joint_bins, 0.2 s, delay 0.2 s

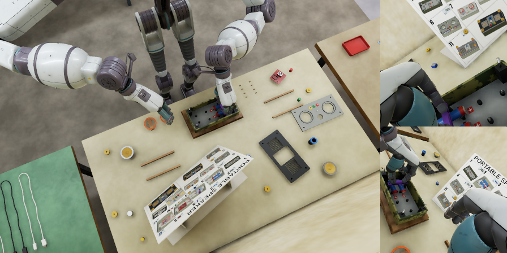R joints 38 77 -47 139 55 -55 28, 440 -236 192, -1 0 -100, 82 57 0, 119, tips 21 -14 152, 30 130 154, 6 130 155. L joints 24 28 -46 128 3 -94 54, 495 49 68, 1 1 -100, -100 -3 -1, 11, tips 21 -36 153, 24 -79 155, 9 -56 80. Torso joints 568. Base. Camera 861 -262 1185, -29 12 -95, 41 91 -1

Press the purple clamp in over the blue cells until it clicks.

128 128 128 128 128 128 128 255 128 128 128 128 128 128 128 128 128 128 128 128 128 128 128 128 0 129 128 128 128 128 128 128 128 128 128 128 128 128
